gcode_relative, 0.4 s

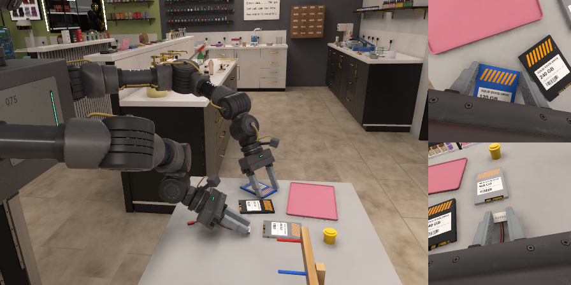R 638 38 17, 87 -3 -50, -3 -100 0, 23. L 698 246 16, 38 -31 -87, -63 -78 0, 69. Camera 688 -707 524, -15 93 -34, 99 15 -3

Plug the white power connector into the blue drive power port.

T1 G91 G1 X-6.9 Y0.9 Z29.1 A0.0 B0.0 C0.3 S0.0
T2 G91 G1 X0.0 Y-8.8 Z55.5 A0.0 B0.2 C6.1 S59.0
